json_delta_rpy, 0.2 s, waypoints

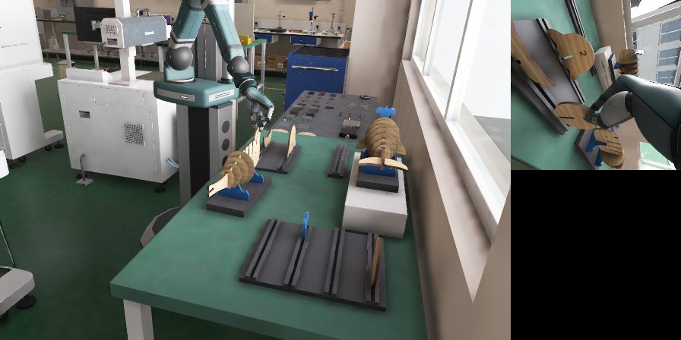R 263 543 124, 51 15 -85, -27 96 1, 0, tips 15 35 125, 17 51 125, 7 44 68. Base. Camera 1402 1234 541, -78 -48 -40, -54 84 3

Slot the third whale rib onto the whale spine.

{"arm": {"position": {"x": -0.2, "y": -0.3, "z": 87.5}, "rotation": {"roll": 0.1, "pitch": -0.1, "yaw": -0.3}, "thumb": {"thumb_x": 0.5, "thumb_y": 9.6, "thumb_z": -2.2}, "index": {"index_x": 0.1, "index_y": -3.3, "index_z": -2.0}, "middle": {"middle_x": 0.0, "middle_y": 0.5, "middle_z": -3.2}}}
